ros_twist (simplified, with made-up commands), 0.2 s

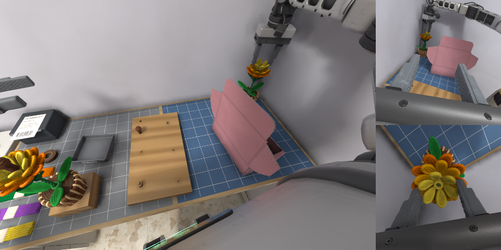R 506 -516 1014, 0 -1 -100, 47 88 -1, 54. L 429 183 1130, 1 -100 -2, -100 -1 0, 56. Base. Head -22 52. Camera 110 -29 1299, 57 -24 -78, -38 -92 0

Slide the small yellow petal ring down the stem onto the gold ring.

right_twist: {linear: {x: -0.002, y: -0.001, z: -0.045}, angular: {x: 0.00, y: 0.00, z: 0.00}}
right_gripper: {position: 0.049}
left_twist: {linear: {x: 0.000, y: 0.000, z: 0.000}, angular: {x: 0.00, y: 0.00, z: 0.00}}
left_gripper: {position: 0.056}
cmd_vel: {linear: {x: 0.000, y: 0.000}, angular: {z: 0.00}}
head: {pan: 0.00, tilt: 0.00}
